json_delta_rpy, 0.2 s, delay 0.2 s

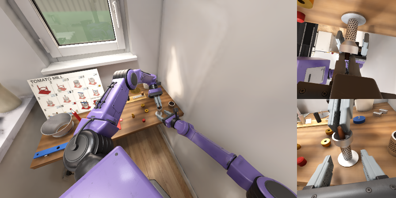R 496 286 36, 20 90 -38, 98 -22 0, 60. L 507 326 96, -41 -77 -50, 88 -47 0, 9. Head 43 44. Camera 110 57 624, 52 49 -70, 69 -73 0

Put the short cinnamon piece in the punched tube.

{"left": {"position": {"x": 0.0, "y": 0.2, "z": -0.8}, "grip": 0.53}}
